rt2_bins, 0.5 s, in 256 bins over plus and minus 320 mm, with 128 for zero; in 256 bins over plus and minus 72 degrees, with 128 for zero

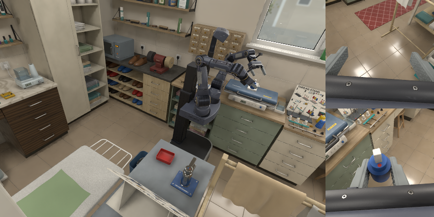R 394 -142 427, 63 54 -56, 65 -76 0, 34. L 393 140 428, 65 -54 -53, -64 -77 0, 110. Base. Camera 407 -1532 993, -40 71 -58, 84 54 9

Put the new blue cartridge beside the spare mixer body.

0 126 129 129 128 128 128 254 126 129 128 128 128 128 0 137 126 127
